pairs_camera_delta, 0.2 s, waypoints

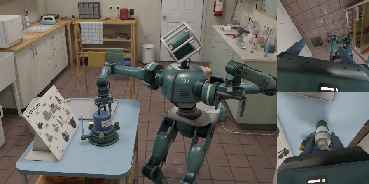R -208 142 1808, 6 97 23, 95 -13 29, 53. L 424 87 1354, 0 92 39, -80 -23 55, 110. Base. Camera 924, 0 -92 -39

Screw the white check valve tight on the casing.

R: position x=+0 y=+0 z=+0 rotation rx=-0.1 ry=-27.3 rz=-11.5 | L: position x=+0 y=+0 z=+0 rotation rx=-0.3 ry=-0.1 rz=+0.0 | base forward=+1 left=+0 turn_left=+0.0
